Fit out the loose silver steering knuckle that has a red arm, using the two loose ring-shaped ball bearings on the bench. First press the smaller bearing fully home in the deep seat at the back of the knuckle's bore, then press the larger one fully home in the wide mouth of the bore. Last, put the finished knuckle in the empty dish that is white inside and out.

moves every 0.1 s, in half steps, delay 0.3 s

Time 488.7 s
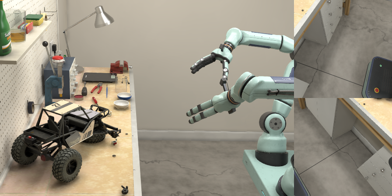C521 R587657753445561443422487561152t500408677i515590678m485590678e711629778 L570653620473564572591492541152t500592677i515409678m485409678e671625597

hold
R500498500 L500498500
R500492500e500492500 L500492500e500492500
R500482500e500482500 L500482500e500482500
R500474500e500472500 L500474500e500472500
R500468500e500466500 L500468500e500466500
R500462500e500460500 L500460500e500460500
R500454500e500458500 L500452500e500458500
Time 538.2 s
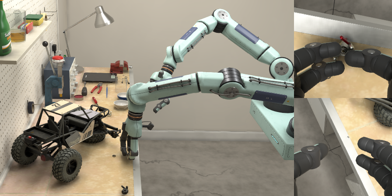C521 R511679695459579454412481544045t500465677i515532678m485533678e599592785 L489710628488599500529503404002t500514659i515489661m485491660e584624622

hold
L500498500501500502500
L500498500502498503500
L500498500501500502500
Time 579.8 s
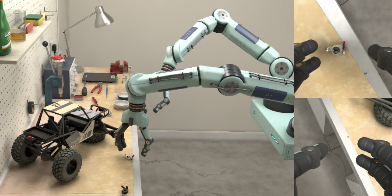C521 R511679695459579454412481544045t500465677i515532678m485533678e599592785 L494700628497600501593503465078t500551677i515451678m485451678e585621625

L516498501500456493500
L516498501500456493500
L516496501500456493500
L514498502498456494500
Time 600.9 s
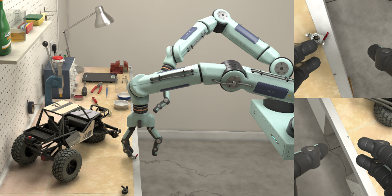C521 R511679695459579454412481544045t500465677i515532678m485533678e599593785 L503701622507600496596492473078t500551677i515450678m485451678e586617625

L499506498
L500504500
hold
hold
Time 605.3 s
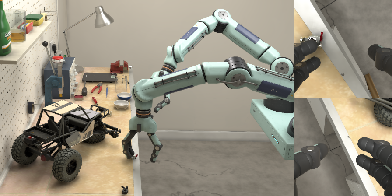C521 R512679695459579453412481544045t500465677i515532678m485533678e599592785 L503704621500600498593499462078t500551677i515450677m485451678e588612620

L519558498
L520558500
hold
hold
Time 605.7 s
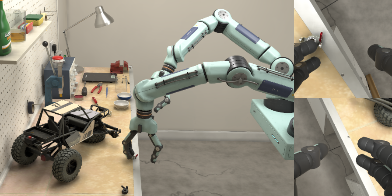C521 R512679695459579453412480544045t500465677i515532678m485533678e599593785 L503705621499600498593501462078t500551677i515450677m485451678e588611619

L516556498
L515556494
hold
Li500498505
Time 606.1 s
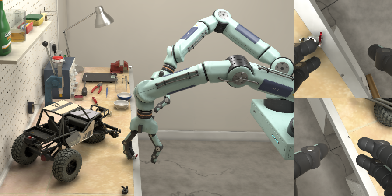C521 R512679695459579453412480544045t500465677i515532678m485533678e599593785 L503705621498600499593501463079t500551677i515450677m485451678e589610619

L519556498
L520556503
L520558503
hold
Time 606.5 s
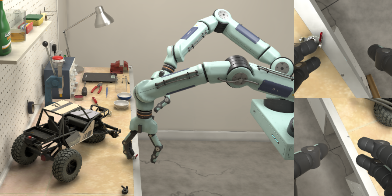C521 R512679696459579454412480544045t500465677i515532678m485533678e599593785 L503705621499600499592501462078t500551677i515450677m485451678e589610619

L517558500i500499504
L516558498
L515552496
L513548498
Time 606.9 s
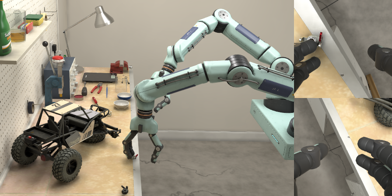C521 R512679695459579453412480544045t500465677i515532678m485533678e599593785 L503705621498600499593501463079t500551677i515450678m485451678e589610619

L512542499
L512540499
L512540499
hold
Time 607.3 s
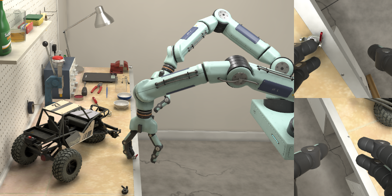C521 R512679695459579454412481544045t500465677i515532678m485533678e599593785 L503704621499600498593500462078t500551677i515451678m485451678e588611619

hold
Li500496502
hold
L516548498
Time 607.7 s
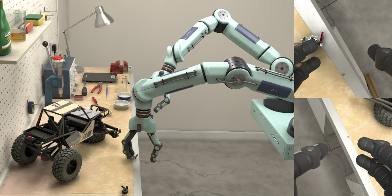C521 R512679695459579454412481544045t500465677i515532678m485533678e599593785 L503704621501600498593498462078t500551677i515452679m485451678e588612620

L516552498
L518558497
L518562497i500497503
L520566497
L520570497
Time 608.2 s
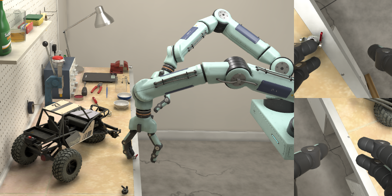C521 R512679695459579453412480544045t500465677i515532678m485533678e599592785 L503705621500600498593500462078t500551677i515450677m485451678e588612620

L522568499
L521568502
L521566502
Li500498506
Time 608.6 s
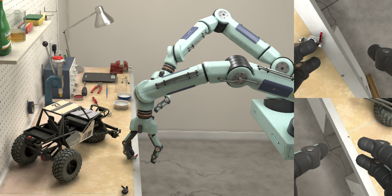C521 R512679695459579453412480544045t500465677i515532678m485533678e599592785 L503705621497600499593502462079t500551677i515450676m485451678e589610618

L519566496
L518566491
R493504498 L517566490i500498506
L517566492
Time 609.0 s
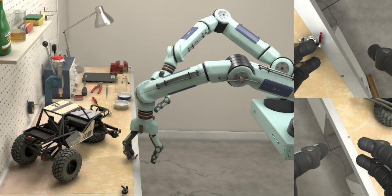C521 R512679695459579453412480544045t500465677i515532678m485533678e599593785 L503705621497600499593502463079t500551677i515450676m485451678e589610618

L520566497i500497506
R494504499 L524568502
R494504499 L522568503
Li500497505
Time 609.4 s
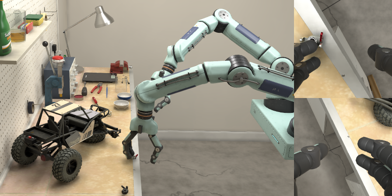C521 R512679695459579454412480544045t500465677i515532678m485533678e599593785 L503705621497600499592502462078t500551677i515451677m485451678e589610618

L518564497
L518562494
L516554495
L512546496
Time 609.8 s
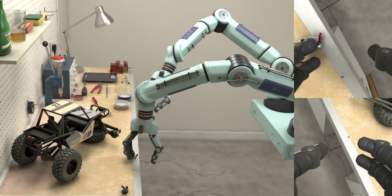C521 R512679695459579453412480544045t500465677i515532678m485533678e599593785 L503706621497600499593502463078t500551677i515450678m485451678e589610618

R495504496 L510540497
L509534498
L509534498i500495503
Li500495502
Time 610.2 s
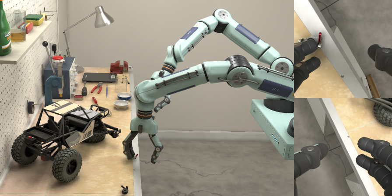C521 R512679695459579454412481544045t500465677i515532678m485533678e599593785 L503705621499600499592500462078t500551677i515451679m485451678e588611619

Li500494501
hold
Li500494501
L509532498i500494501
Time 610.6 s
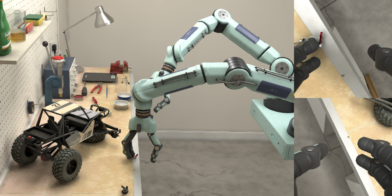C521 R512679695459579454412481544045t500465677i515532678m485533678e599592785 L503705621501600497592498462077t500551677i515452680m485451678e587613621

L506526498
L504522499i500494501
L504518499
L504512499
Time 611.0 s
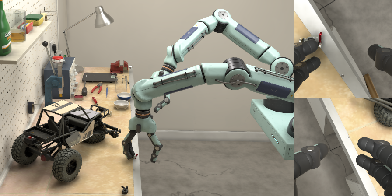C521 R512679695459579454412481544045t500465677i515532678m485533678e599593785 L503705621502600497592497462078t500551677i515451679m485451678e587614621

L503508500
L501504502i500494500
L500502500
L500498500
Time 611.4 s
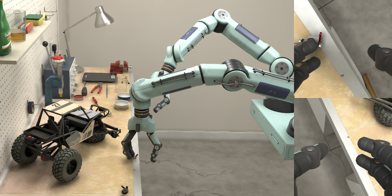C521 R511679695459579454412481544045t500465677i515532678m485533678e599593785 L503704621505600496592494462078t500551677i515450679m485451678e586616623

L501494502i500499500
L502488503499494498500i500503499
L504486505499486498500i500505499
L504486509500472500500
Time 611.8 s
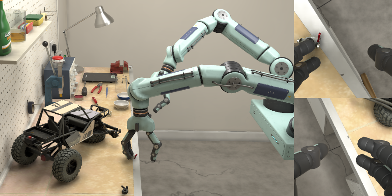C521 R511679695459579454412481544045t500465677i515532678m485533678e599592785 L503703621506600495592492462081t500551677i515445679m485451678e586618624

L506490515501456502500
L509492518501444502500
L510494523500440500500
L508494521500440500500
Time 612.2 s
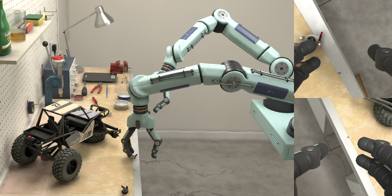C521 R511679695459579454412481544045t500465677i515532678m485533678e599592785 L503701623507600496597492477079t500551677i515450678m485451678e586615625

L508494521500444500500
L506494515502456499500
L504498509502470499500
L502500503500486500500
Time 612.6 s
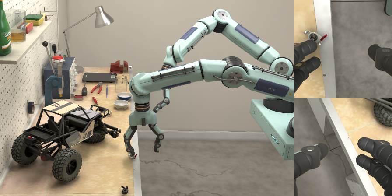C521 R511679695459579454412481544045t500465677i515532678m485533678e599592785 L505699627508600499598493520078t500551677i515450678m485451678e587612626

L501500502500496500500
hold
hold
L498508504
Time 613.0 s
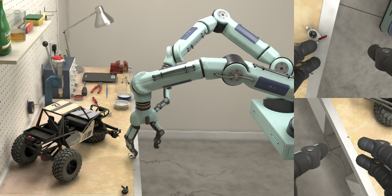C521 R511679695459579454412481544045t500465677i515532678m485533678e599592785 L506699629508600501592492538078t500551677i515450678m485451678e588611627

L494514509
L493518510
L493520510
L498518507
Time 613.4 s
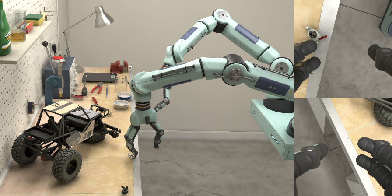C521 R511679695459579454412481544045t500465677i515532678m485533678e599592785 L506700630508600501592492538078t500551677i515450678m485451678e587612627

L498510501
L500504500
hold
hold
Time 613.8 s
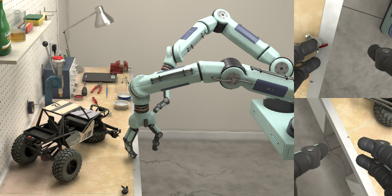C521 R511679695459579454412481544045t500465677i515532678m485533678e599592785 L505703632508600501592492538078t500551677i515450678m485451678e586615628

hold
L500502500
L500504500
L503508500
L504512502
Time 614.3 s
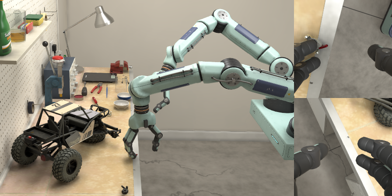C521 R511679695459579454412481544045t500465677i515532678m485533678e599593785 L505704632508600501592492538078t500551677i515450678m485451678e586615628

L507516502
L508522504
L511528504i500501501
L512532506
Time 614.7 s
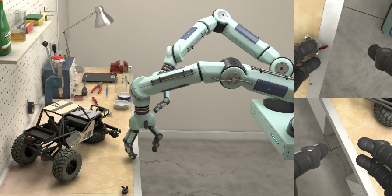C521 R511679695459579454412481544045t500465677i515532678m485533678e599592785 L505705632507600501592493538079t500551677i515450677m485451678e586614628

L512536506i500502502
L515542506i500503503
L516544508
L518548507i500503504
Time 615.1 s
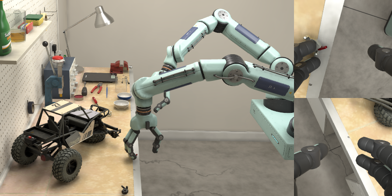C521 R512679695459579454412481544045t500465677i515532678m485533678e599592785 L505706632503600501592497539079t500551677i515449676m485451678e587611627

Li500503505
hold
Li500504505
Li500504505
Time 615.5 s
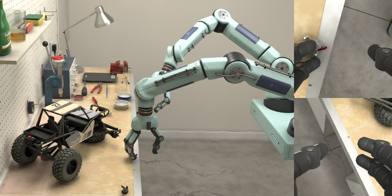C521 R512679695459579454412481544045t500465677i515532678m485533678e599592785 L505706632501600500592499539079t500551677i515449676m485451678e588609627

Li500504505
hold
L514540505i500504505
L511534504
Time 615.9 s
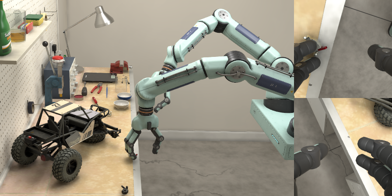C521 R512679695459579454412480544045t500465677i515532678m485533678e599593785 L505706632500600500592500539079t500551677i515450677m485451678e589608627

L510528503
L510524503
L510524503i500502502
hold
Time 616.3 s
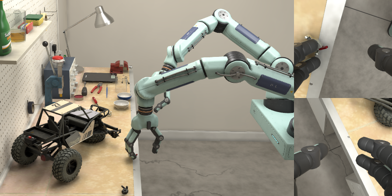C521 R512679695459579454412481544045t500465677i515532678m485533678e599593785 L505705632501600500592499539078t500551677i515451680m485451678e588609627

R497502500 Li500501501
L509526506i500501500
hold
Li500501500
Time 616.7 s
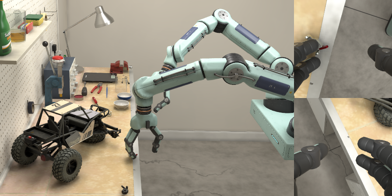C521 R512679695459579454412481544045t500465677i515532678m485533678e599593785 L505705632503600501592497539078t500551677i515451680m485451678e587611628

hold
L510522503
L507520502i500501501
L506514501
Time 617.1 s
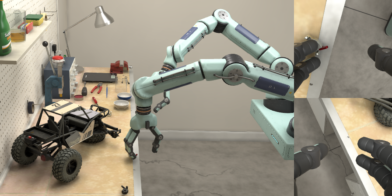C521 R512679695459579454412481544045t500465677i515532678m485533678e599593785 L505705632504600501592496539078t500551677i515451678m485451678e587611628

L506510501
L503504500
L502500499i500501500
L502492499
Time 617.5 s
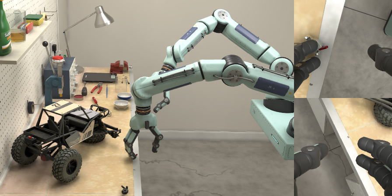C521 R511679695459579454412481544045t500465677i515532678m485533678e599593785 L505705632505600501592495539078t500551677i515451678m485451678e587613628

R500500497 L502480499
R498496484 L502466496i500499500
R495492469502502499500 L507458492498500501500
R490488450 L508456481497496510500e526434475
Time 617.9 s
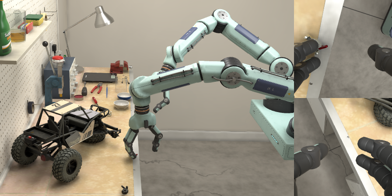C521 R511679695459579454412481544045t500465677i515532678m485533678e599593785 L505702632508600501592492538077t500551677i515452679m485451678e586614628

R489486436503502498500 L510460473498494517500i500499499e541414465
R489488431503502498500 L508462464498494524500
R486494428503502498500 L506464458496492528500
R485498429502504499500 L506466451497488532500e559416456
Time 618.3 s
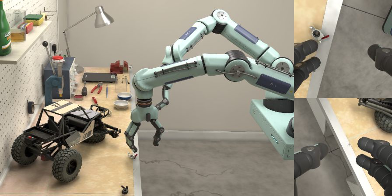C521 R509677685460580455412481545045t500465677i515532678m485533678e596592777 L506694628501600500591499540078t500551677i515451679m485451678e591602624

R485504424502504499500 L506466441496486535500e562426449
R483512410503504498500 L505460424495484534500e561434452
R480524400505504496500 L503454413497482530500
R480534400 L501454407498480521500
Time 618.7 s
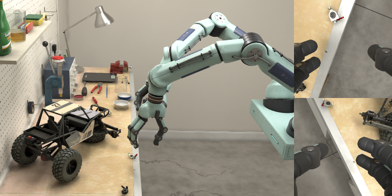C521 R506677670461581457413482546045t500465677i515532678m485533678e591595762 L507686617478597496586521547078t500551677i515450678m485451678e604584615

R481542404504504499500 L501458404498480511500
R482548412504504499500 L501458404499480506500
R485546424 L500460403501478502500
R489536446500502500500 L500464400500478500500
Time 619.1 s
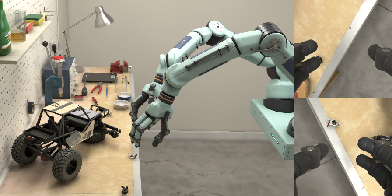C521 R502683649462584461414483547045t500465677i515532678m485533678e585604741 L507677598463593490573535558078t500551677i515450678m485451678e613575607

R492522469500502500500 L499468401500478503500
R496510488 L500470403500478507500
L502474402501478512500
L502478402501480514500
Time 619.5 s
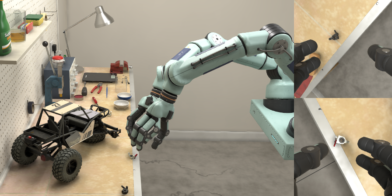C521 R499691636463585463414484548045t500465677i515532678m485533678e583614727 L506668574463592485561536571078t500551677i515450678m485451678e615576601

L503482413499484516500
L502488439500488513500
L500492463500492510500
L499496486
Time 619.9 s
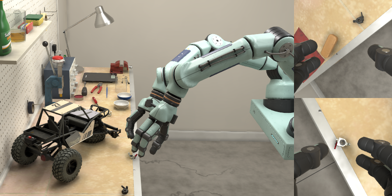C521 R499691636462585462414483548045t500465677i515532678m485533678e583614727 L506664556458588480548540578078t500551677i515450678m485451678e617577595

hold
hold
L500500500
hold
